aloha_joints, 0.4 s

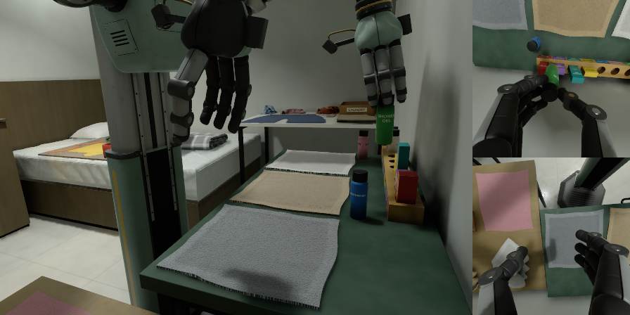R joints 122 42 -127 116 -77 27 51, 420 -266 1070, -25 -7 -97, -26 97 0, 78, tips 0 -49 145, 23 47 147, 0 47 147, -23 47 147. L joints 114 19 -115 103 -69 7 97, 557 84 1076, 19 3 -98, -25 97 -2, 22, tips 0 18 144, 23 -13 145, 0 -22 147, -23 -12 145. Torso joints 824. Base. Camera 696 -539 1121, -61 75 -25, 78 62 -5
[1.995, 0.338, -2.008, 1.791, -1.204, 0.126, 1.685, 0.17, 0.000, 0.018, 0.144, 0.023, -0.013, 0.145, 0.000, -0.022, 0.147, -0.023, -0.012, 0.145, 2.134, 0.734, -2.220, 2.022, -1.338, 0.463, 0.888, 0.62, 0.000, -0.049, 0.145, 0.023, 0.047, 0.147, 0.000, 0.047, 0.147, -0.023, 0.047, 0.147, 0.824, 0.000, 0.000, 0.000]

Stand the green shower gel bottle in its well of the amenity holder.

[2.025, 0.499, -2.047, 1.889, -1.200, 0.100, 1.613, 0.06, 0.000, 0.012, 0.142, 0.023, -0.013, 0.145, 0.000, -0.011, 0.144, -0.023, -0.013, 0.145, 2.135, 0.734, -2.220, 2.022, -1.339, 0.464, 0.888, 0.63, 0.000, -0.050, 0.145, 0.023, 0.047, 0.147, 0.000, 0.047, 0.147, -0.023, 0.047, 0.147, 0.823, 0.000, 0.000, 0.000]
